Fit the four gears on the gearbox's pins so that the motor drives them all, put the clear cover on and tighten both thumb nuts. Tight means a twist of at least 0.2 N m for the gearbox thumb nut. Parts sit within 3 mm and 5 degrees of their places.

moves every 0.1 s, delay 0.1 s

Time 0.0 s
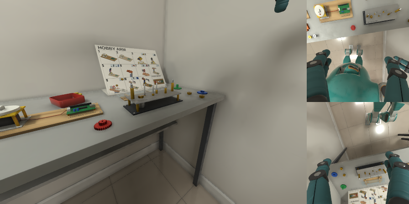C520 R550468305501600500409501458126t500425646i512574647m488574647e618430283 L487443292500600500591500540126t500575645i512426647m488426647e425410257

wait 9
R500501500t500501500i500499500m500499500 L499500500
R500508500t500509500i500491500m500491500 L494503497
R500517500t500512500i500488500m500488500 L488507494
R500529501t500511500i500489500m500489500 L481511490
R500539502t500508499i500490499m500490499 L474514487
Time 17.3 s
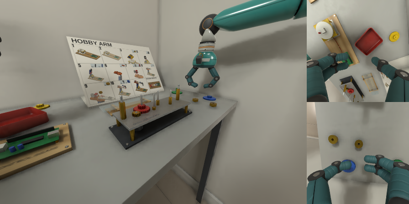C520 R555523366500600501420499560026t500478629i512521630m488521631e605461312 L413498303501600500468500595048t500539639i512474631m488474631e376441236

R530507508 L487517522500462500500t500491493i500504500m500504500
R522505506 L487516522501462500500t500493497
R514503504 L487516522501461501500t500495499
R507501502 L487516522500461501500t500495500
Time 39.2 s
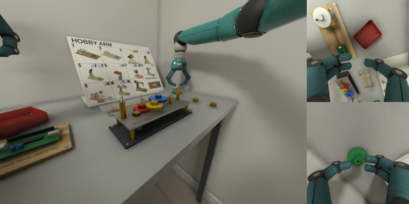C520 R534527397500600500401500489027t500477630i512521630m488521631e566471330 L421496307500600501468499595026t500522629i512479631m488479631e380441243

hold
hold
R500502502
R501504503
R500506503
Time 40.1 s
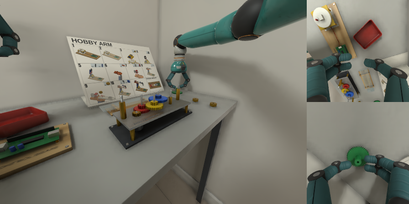C520 R535532398500600500401500489027t500477630i512521630m488521631e564473330 L421496307500600501468499595026t500522629i512479631m488479631e380441243

R500511500
R500508500
R500506500
R500504500
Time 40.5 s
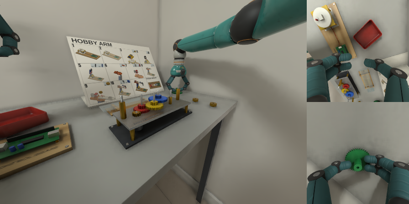C520 R535536399500600500401500489027t500477630i512521630m488521631e563475330 L421496307500600501468499595026t500522629i512479631m488479631e380441243

R500503500
hold
hold
R500501500500500499500t500506500i500496500m500495500
hold
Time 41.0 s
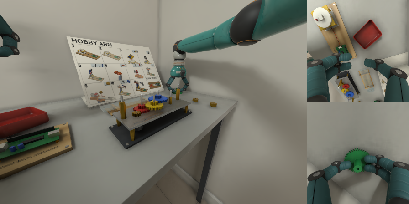C520 R535537399500600500401500489026t500478629i512521630m488521630e563476330 L421496307500600501468499595026t500522629i512479631m488479631e380441243

Ri500496501
Rt500503500i500496501m500496501
Rt500502500i500496501m500496501
Rt500502500i500495500m500495500
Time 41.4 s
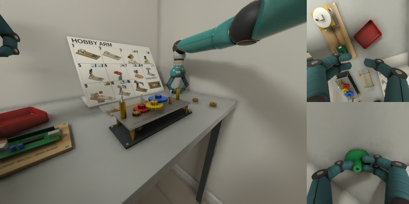C520 R534536399500600500401500489015t500483630i512516630m488515630e563476330 L421496307500600501468499595026t500522629i512479631m488479631e380441243

Rt500498500i500495500m500495500
Ri500495500m500495500
Ri500495500m500495500
Ri500495500m500495500
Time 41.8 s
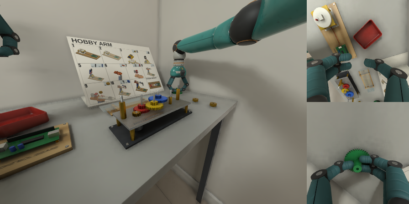C520 R534536399500600500401500489010t500482630i512510630m488509630e563476330 L421496307500600501468499595026t500522629i512479631m488479631e380441243

Ri500495500m500495500
Rt500502500i500501500m500501500
Rt500506498i500499499m500499499
Rt500510495i500497497m500496497
Rt500511494i500493496m500493496
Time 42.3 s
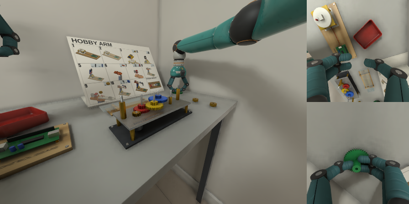C520 R535537399501600500401501489007t500483629i512508630m488508630e563476330 L421496307500600501468499595026t500522629i512479631m488479631e380441243

Rt500509495
R500497500t500510495i500492496m500492496
R500489500
R498480494500498500500t500509496
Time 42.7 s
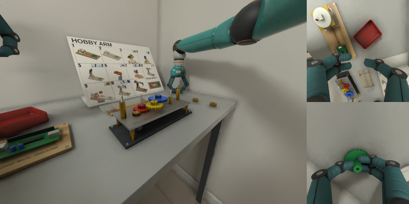C520 R535536398501600500401501489005t500485628i512508630m488507630e563475330 L421496307500600501468499595026t500522629i512479631m488479631e380441243

R494473484500494501500e523484497 L500500500
R491470472500486501500
R489471462500476500500
R488476457499468500500
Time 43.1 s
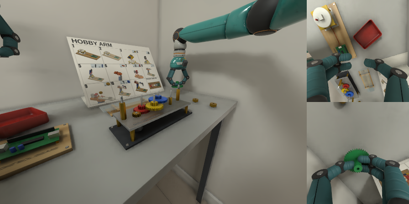C520 R532524389500600501404500473005t500485629i512508630m488507630e572470328 L421496307500600501468499595026t500522629i512479631m488479631e380441243

R487480456498464500500
R487483456498462500500
R487484457499461501500
R487485457499461501500
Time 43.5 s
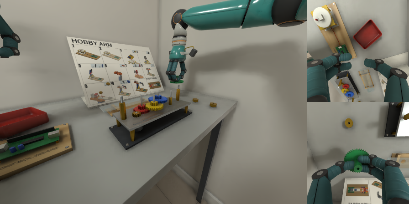C520 R526516370500600501432501427005t500485629i512508630m488507630e584466325 L421496307500600501468500595026t500522629i512479631m488479631e380442243

R486487455499461500500e510490495
R486489455499462500500e505491497
R486489456498462500500
R486492455498463500500
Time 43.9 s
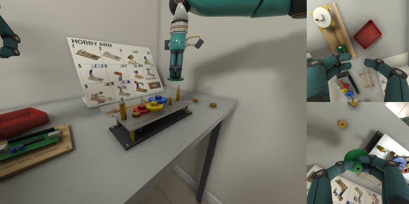C520 R520510348500600501491501400005t500485629i512508630m488507630e589462322 L421496307500600501468499595026t500522629i512479631m488479631e380441243

R486495453499467500500
R487498456499475501500
R489502463499484501500
R492507474499492500500
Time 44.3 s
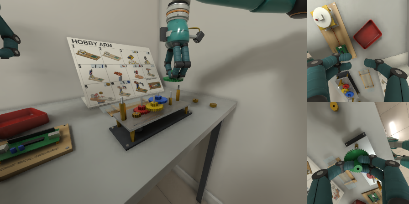C520 R515509329500600501530501404005t500485629i512508630m488507630e588463323 L421497307500600501468500595026t500522629i512479631m488479631e380442243

R495510485499497500500
R498508493
R500504497
R500501499
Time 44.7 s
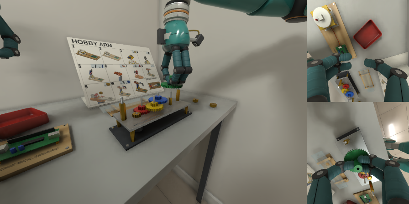C520 R513512325500600500532500405005t500485629i512508630m488507630e587464323 L421497307500600501468499595026t500522629i512479631m488479631e380442243

hold
R500500501500499500500
hold
R500500500t500508497
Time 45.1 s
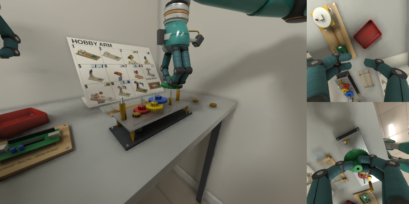C520 R513513325500600500533500406005t500485629i512508630m488507630e587464323 L421497307500600501468499595026t500522629i512479631m488479631e380442243

R500501500499500499500
R499503500496500498500
R499504500495500498500
R500505500
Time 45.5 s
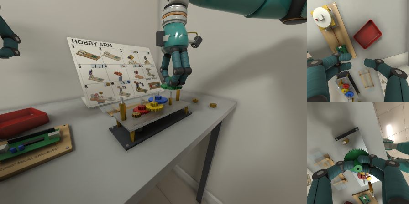C520 R513513325502600496533496406005t500486629i512508631m488507631e586465324 L421497307500600501468499595026t500522629i512479631m488479631e380442243

R500505499
R500505499
R500505500
R500505500
